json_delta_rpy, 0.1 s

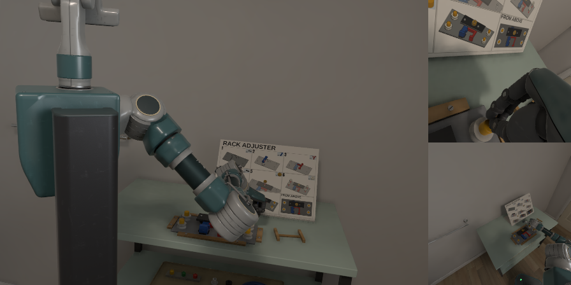R 169 -621 914, 0 -9 -100, 2 -100 9, 0, tips 15 43 123, 24 51 126, 7 52 125, -10 40 64, -22 40 57. Base. Camera -828 109 1478, 85 -47 -23, -47 -88 7

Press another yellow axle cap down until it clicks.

{"arm": {"position": {"x": -0.5, "y": 1.2, "z": -4.3}, "rotation": {"roll": -0.1, "pitch": 0.3, "yaw": 0.0}}}
